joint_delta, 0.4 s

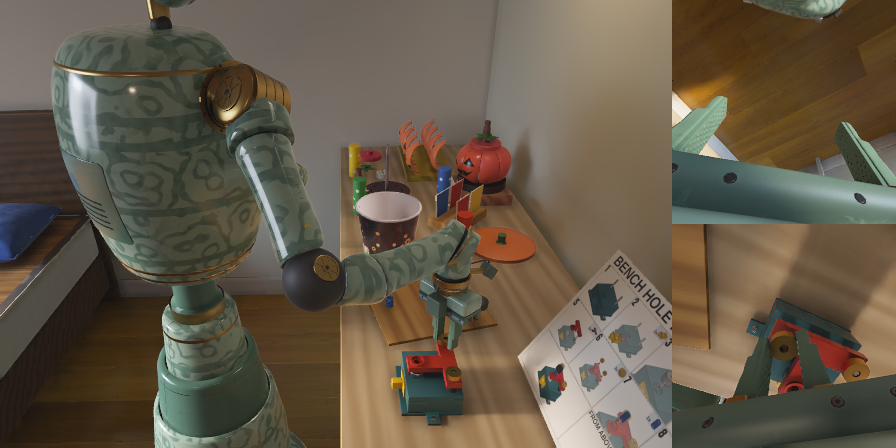R joints -29 44 25 103 81 -103 -147, 226 -529 97, 0 0 -100, -16 -99 0, 26. L joints 13 -1 -38 86 45 -116 77, 346 41 31, 0 0 -100, 0 100 0, 110. Torso joints 447. Base. Camera -468 -922 773, 63 62 -48, 69 -72 -3

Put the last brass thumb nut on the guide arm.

R508484512501500482692494 L499499502504501494502500 T498 B500500500
